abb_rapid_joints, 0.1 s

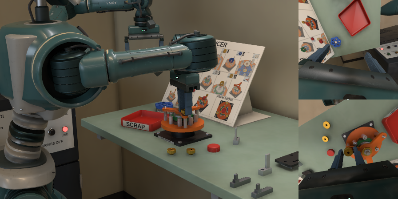R joints 95 16 -96 93 -86 85 -107, 445 -10 111, 1 0 -100, -6 100 0, 32. L joints 128 60 -118 102 -71 92 -67, 439 319 223, 0 0 -100, -97 26 0, 110. Torso joints 391. Base. Camera -191 -1375 554, 34 90 -26, 93 -36 -4
T_ROB_R: MoveAbsJ [95.2,16.1,-95.9,92.6,-85.6,85.1,-107.1], vmax, fine, tool0;
T_ROB_R: g_MoveTo 31.8;
T_ROB_L: MoveAbsJ [128.2,59.8,-118.1,102.0,-71.1,91.8,-67.2], vmax, fine, tool0;
T_ROB_L: g_MoveTo 110.0;
Set_torso [390.8];
Set_base [0.0,0.0,0.0];

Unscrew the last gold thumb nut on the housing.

T_ROB_R: MoveAbsJ [96.1,16.1,-96.8,92.4,-84.7,84.2,-76.4], vmax, fine, tool0;
T_ROB_L: MoveAbsJ [128.3,59.8,-118.0,101.9,-71.0,91.9,-67.2], vmax, fine, tool0;
Set_torso [389.8];
Set_base [-0.2,-0.1,0.0];
